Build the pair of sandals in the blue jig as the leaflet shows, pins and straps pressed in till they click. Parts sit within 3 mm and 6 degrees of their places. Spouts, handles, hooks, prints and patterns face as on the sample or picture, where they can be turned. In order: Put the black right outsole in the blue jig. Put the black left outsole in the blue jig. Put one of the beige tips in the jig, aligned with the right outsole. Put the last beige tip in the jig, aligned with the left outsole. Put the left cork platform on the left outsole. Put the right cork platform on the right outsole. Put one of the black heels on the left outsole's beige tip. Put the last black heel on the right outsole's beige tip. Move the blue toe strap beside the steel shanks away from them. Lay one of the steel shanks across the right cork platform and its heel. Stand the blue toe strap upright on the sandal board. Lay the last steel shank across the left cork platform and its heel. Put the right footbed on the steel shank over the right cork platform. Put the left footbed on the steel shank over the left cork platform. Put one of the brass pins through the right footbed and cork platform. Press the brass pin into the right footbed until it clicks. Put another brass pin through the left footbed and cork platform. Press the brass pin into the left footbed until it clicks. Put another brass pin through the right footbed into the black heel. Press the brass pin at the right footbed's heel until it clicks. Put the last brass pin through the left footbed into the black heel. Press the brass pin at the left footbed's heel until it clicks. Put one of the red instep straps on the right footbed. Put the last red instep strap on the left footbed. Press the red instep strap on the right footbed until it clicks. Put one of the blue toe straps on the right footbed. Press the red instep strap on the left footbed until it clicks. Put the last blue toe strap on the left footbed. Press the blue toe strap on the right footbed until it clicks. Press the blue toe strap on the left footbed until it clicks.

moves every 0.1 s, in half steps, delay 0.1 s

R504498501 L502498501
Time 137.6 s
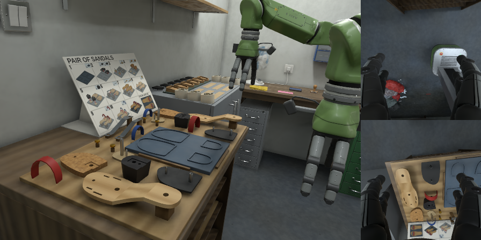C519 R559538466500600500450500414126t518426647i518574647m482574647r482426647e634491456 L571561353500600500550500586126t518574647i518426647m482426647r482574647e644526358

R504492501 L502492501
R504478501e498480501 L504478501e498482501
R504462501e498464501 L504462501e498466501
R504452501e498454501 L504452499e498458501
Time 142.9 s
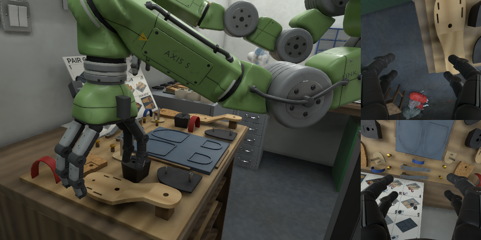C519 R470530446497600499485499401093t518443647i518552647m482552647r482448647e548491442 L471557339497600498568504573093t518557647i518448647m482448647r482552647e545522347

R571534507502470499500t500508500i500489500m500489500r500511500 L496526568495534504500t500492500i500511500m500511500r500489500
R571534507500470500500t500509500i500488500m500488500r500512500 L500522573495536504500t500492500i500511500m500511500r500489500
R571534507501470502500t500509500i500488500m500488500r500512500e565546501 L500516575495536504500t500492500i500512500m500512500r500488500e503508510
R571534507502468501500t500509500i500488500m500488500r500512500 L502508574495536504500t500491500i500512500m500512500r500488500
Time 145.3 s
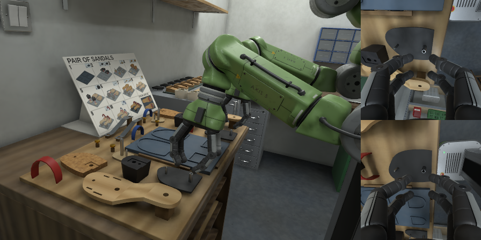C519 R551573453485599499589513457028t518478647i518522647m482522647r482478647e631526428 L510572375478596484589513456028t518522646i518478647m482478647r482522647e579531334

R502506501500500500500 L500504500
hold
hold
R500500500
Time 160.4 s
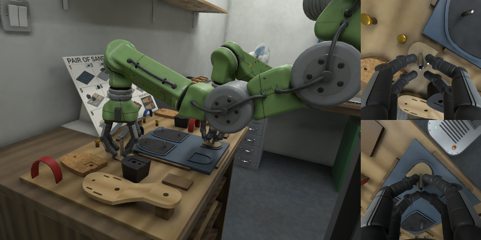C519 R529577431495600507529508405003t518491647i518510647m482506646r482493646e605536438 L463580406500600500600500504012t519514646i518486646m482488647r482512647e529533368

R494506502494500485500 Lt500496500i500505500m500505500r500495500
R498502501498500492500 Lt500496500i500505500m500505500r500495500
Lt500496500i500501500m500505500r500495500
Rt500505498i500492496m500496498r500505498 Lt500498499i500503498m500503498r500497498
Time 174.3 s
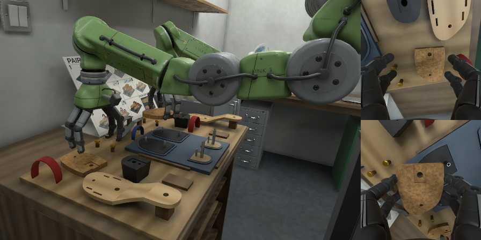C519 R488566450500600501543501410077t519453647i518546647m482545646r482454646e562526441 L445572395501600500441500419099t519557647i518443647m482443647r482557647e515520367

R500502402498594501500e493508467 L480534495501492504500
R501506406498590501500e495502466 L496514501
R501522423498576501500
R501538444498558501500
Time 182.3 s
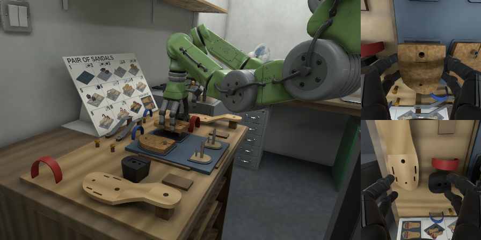C519 R520564493500600500456500410095t519444647i518555647m482555647r482444647e581526453 L499574449500600500457500410078t518547647i518454647m482455647r482546647e540528385

L499508498
L499508498
L501514498
L501522498
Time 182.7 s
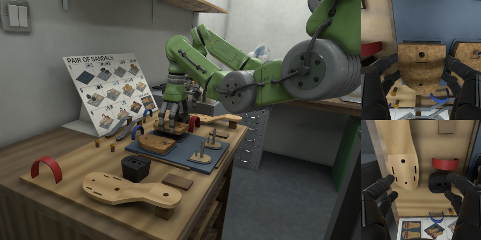C519 R520564493500600500457500410095t519444647i518555647m482555647r482444647e581526453 L499576449500600500457500410077t518548647i518454647m482455647r482546647e540529386

L501530498
L501534498
L503530497
L503522497
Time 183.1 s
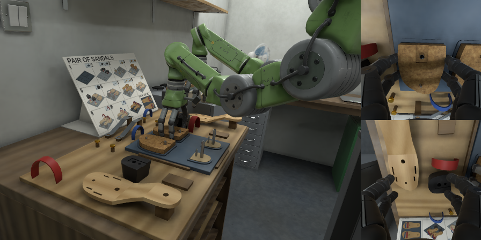C519 R520564493500600500457500410095t519444647i518555647m482555647r482444647e581526453 L499581449500600500457500410077t518548647i518455646m482455646r482547647e540531385

L503520495
L501518496
L501510496
L503502495
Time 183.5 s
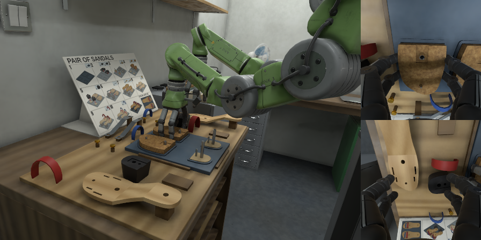C519 R520564493500600500456500410095t519444647i518555647m482555647r482444647e581526453 L499581449500600500457500410077t518548647i518455646m482456646r482547647e540531385

L503502497
L503502497
hold
hold
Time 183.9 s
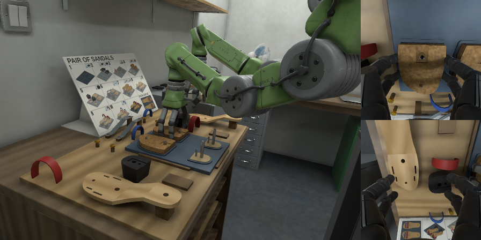C519 R520564493500600500457500410095t519444647i518555647m482555647r482444647e581526453 L499581449500600500457500410077t518548647i518455646m482456646r482547647e540531385

L501498498t500482498i500526496m500527496r500472496
L501496498t500494500i500509500m500509500r500490500
Lt500501500i500499500m500499500r500501500
Lt500501500i500499500m500499500r500501500
L501496496t500502500i500499500m500499500r500502500
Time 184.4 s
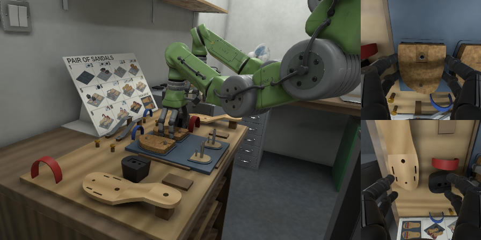C519 R520564493500600500456500410095t519444647i518555647m482555647r482444647e581526453 L499581449500600500457500410082t518550647i518452647m482453646r482549647e540531385

L501490496t500502500i500498500m500498500r500502500
L499468490t500505500i500494500m500493500r500505500
R499498496t499507500i500498500m500498500r500502500 L494446479t500495500i500503500m500502500r500498500
R493500491500496500500t499509500i500492500m500495500r500508500 L484442450500502500500t500492500i500505500m500505500r500496500
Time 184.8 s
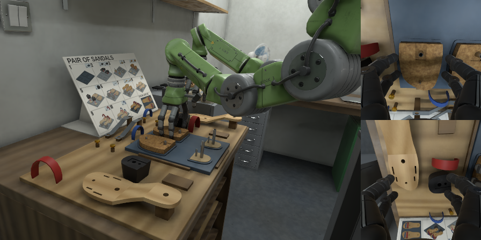C519 R520564493500600500456500410094t519445647i518555647m482555647r482445647e581526453 L498575447500600500457500410088t518553647i518449647m482449647r482552647e540529384

R483504482500492500500t500507500i500496500r500505500 L473452420t500492500i500505500m500505500
R464518467500484500500t500502500i500496500m500495500r500505500e482502497 L466472393500504500500t500496500i500505500m500505500r500495500e500496471
R448532454501478502500t500499500i500495500m500495500r500505500e476508494 L460490378t500499500r500495500
R454538461501480502500m500495500r500504500 L458502371500504500500
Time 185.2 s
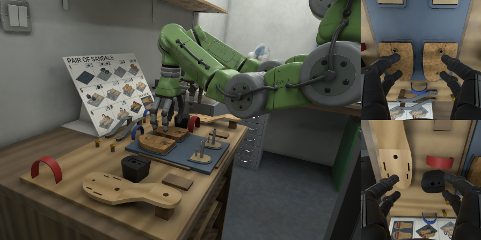C519 R513568487500600500466500406082t518452647i518550647m482550647r482451647e578527452 L492568427500600501455501411073t518545647i518456647m482456647r482546647e541529373

R470530473501486502500t500501500 L458506371t500499500m500501500
R486516487t500499500i500499500m500499500 L458508373498504499500t500496500i500508500m500508500r500492500
Rt500506500i500490500m500490500r500511500 L459510375t500486499i500521497m500521497r500479497
Rt500501500i500500499m500499500r500501500e498504501 L463512384496502501500t500499500i500499500m500499500r500501500e513488459
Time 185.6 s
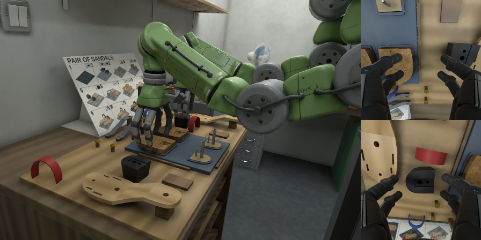C519 R508572484500600500472500404077t518452647i518545647m482546647r482455647e576529452 L482570401501600501453502412060t518540647i518464646m482464646r482537646e544530361

Rt500507500i500491500m500491500r500509500 L467512397496502501500t500503500r500506500
Rt500499500i500505500m500504500r500495500 L478510427498502501500
Ri500504500 L488508458
R502498499 L496504485
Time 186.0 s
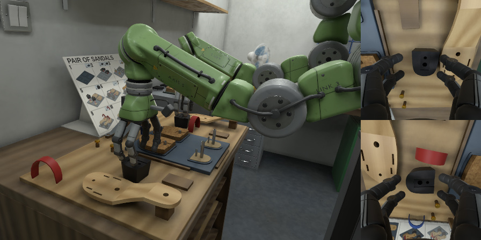C519 R508572484500600500472500404070t518456647i518542647m482542647r482458647e576529452 L478571385501600501452501412068t518542647i518458647m482458647r482542646e546529356

Rt500499500
L502498499
hold
hold
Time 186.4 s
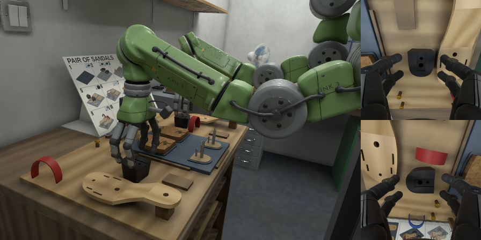C519 R508572484500600500472500404076t518454647i518546646m482546647r482454647e576529452 L477572384500600500452500412070t518543647i518457647m482457647r482542646e546529356

hold
L502500499
L502500501
hold
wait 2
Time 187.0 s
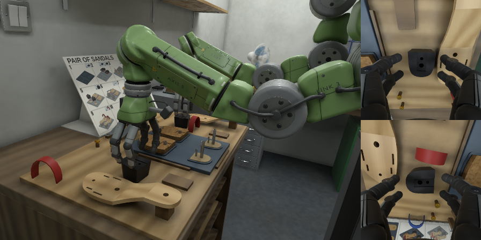C519 R508572484500600500472500404076t518454647i518546646m482546647r482454647e576529452 L477572385500600500452500412070t518543647i518457647m482457647r482542646e546529356

R500504500499498498500 L499504498
R500512500 L498512499500502500500
R500524500 L498524499
R500532500t500503500i500497500m500497500r500502500 L499532498t500497500i500503500m500503500r500497500
R502528499t500505500i500495500m500495500r500505500 L502528499t500495500i500505500m500505500r500495500
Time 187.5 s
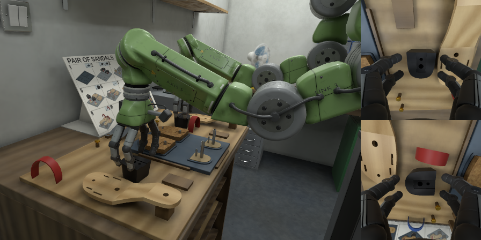C519 R508576484501600500473500404076t518454647i518546646m482546647r482454647e576531452 L477576384501600500451500413070t518543647i518457647m482457647r482542646e546531356

R502516499t500505500i500495500 L502518499t500495500r500495500
R502506499t500505500i500495500m500495500r500505500 L502506499501500502500t500495500i500505500m500505500r500495500
Rt500505500i500495500m500495500r500505500 Lt500495500i500505500m500505500r500495500
Rt500505500i500495500m500495500r500505500 Lt500495500i500505500m500505500r500495500
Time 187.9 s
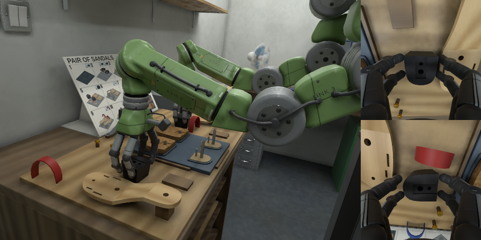C519 R508579484501600500473500404065t518460647i518541646m482540647r482459647e576532452 L476579384500600500451500413059t518537647i518462647m482462647r482537646e546533355

Rt500505500i500495500m500495500r500505500 Lt500495500i500505500m500505500r500495500
Rt500505500i500495500m500495500r500505500 L502500499t500501500i500501500m500505500r500495500
Rt500505500i500495500m500495500r500505500 Lt500501500m500505500r500495500
Rt500500499i500500501m500500499r500505500 Lt500499500i500501500m500501500r500499500
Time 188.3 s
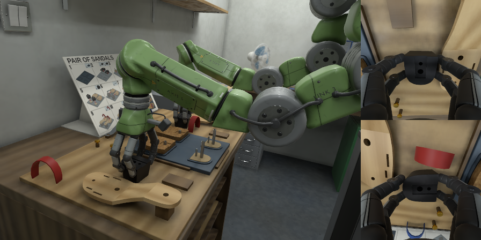C519 R508579484501600500473500404056t518465647i518536647m482536647r482464647e576532452 L476579384500600500451500413054t518534647i518464647m482467647r482533647e546533355

Rt500505499i500493499m500492499r500507499 Lt500487497i500517496m500516496r500484496
Rt500517496i500476494m500476494r500523494 Lt500476493i500533490m500531489r500469489
Rt500527492i500461486m500461486r500537486 Lt500469489i500543483m500542482r500458482
Rt500530490i500458483m500458483r500541483 L502496499r500460483
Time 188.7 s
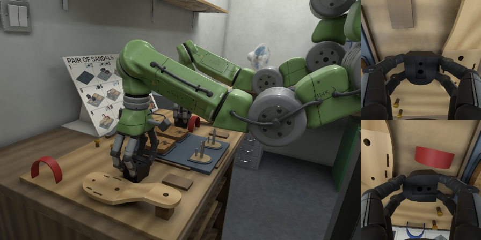C519 R508579484501600500473500404051t519467646i518534646m482534646r482467646e576532452 L476579384500600500451500413050t518532646i518466646m482469646r482530646e546533355

R502490499i500459484m500459484 L504486501500506500500t500471490m500540483
R502478499r500540484 L509472504500516500500i500541484
R502462499 L521446509500536500500
R504452499 L532422516500558500500
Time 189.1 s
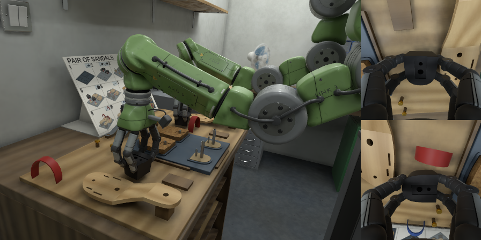C519 R508575484500600500473500404050t519468646i518534646m482533646r482467646e576531452 L478573385500600500440500420050t518532646i518467646m482469646r482530646e547530355

R504458499 L541412520500578500500
R502474499 L546416524500590500500
R501488498 L549442526499594498500e518466499
L547470526499594498500e516492500
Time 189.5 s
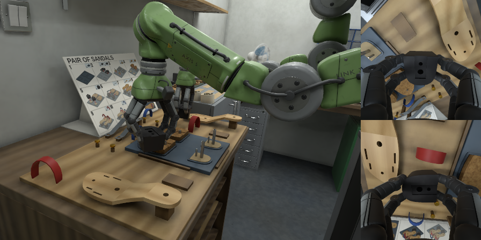C519 R508569484500600500473500404050t519468646i518534646m482533646r482467646e575528452 L487557390500600500405500469050t518532646i518467646m482469646r482530646e551519355

R500498500 L544490525499596498500e518502497
L546496524500596500500e519502495
L548498524500596500500e521504494
L549498526499596498500e519502493
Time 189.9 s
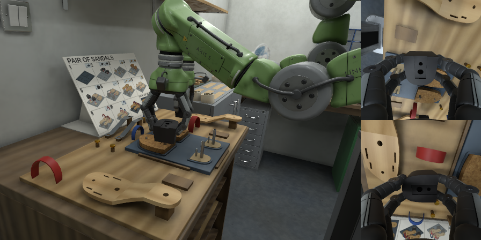C519 R508569484501600500473500404050t519468646i518534646m482533646r482467646e575528452 L495556395500600500404500529050t518532646i518467646m482469646r482530646e555520354

L549498526499594498500e517498493
L548500524501594498500e517500493
L546500524502596499500e514502492
L546500524500596500500e513504494
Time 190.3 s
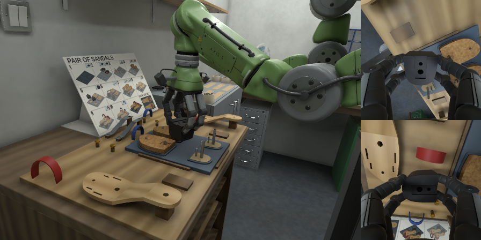C519 R508569484501600500473500404050t519468646i518534646m482533646r482467646e575528452 L507556402500600500453500589050t518532646i518467646m482469646r482530646e560520352

L546498524500594500500e511500495
L548500524499594498500e509500495
L543500521501586498500e507504496
L538504518501574498500
